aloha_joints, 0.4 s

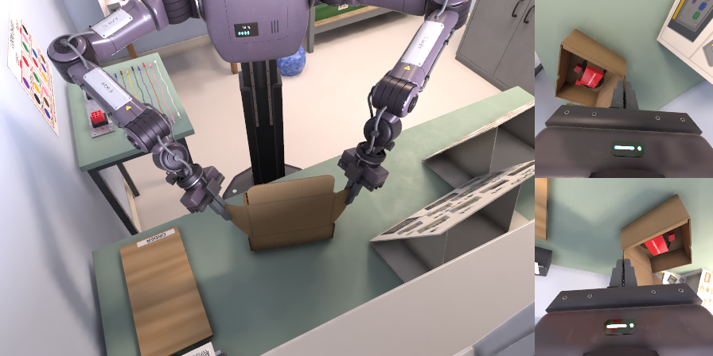R joints 82 53 -97 97 -44 4 72, 566 -138 1001, 29 50 -82, -87 49 0, 2. L joints 94 48 -108 94 -53 6 78, 562 172 1002, 20 -32 -93, 85 52 0, 2. Torso joints 829. Base. Camera 1085 -45 1764, -63 2 -78, 10 99 -6
[1.647, 0.844, -1.886, 1.636, -0.928, 0.112, 1.364, 0.02, 1.431, 0.931, -1.686, 1.686, -0.770, 0.078, 1.252, 0.02, 0.829, 0.000, 0.000, 0.000]

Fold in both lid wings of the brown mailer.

[1.635, 0.853, -1.866, 1.767, -0.940, -0.083, 1.744, 0.00, 1.400, 0.962, -1.679, 1.864, -0.728, -0.213, 1.584, 0.00, 0.829, 0.000, 0.000, 0.000]
